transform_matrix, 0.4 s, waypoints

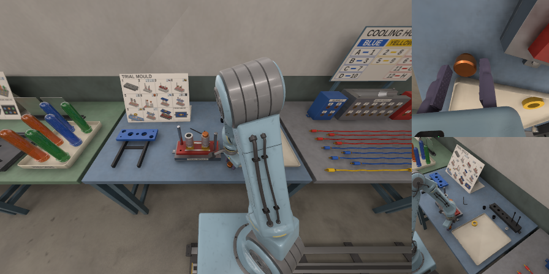R 408 72 24, 0 0 -100, 86 52 0, 42. Base. Head 0 47. Camera 20 185 617, 68 0 -73, 0 -100 0
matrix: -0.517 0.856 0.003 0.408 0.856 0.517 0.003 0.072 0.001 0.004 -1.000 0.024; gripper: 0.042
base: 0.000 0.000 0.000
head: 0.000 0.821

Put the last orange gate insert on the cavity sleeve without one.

matrix: -0.518 0.856 0.004 0.403 0.856 0.518 0.003 0.070 0.001 0.005 -1.000 0.022; gripper: 0.032
head: -0.002 0.821
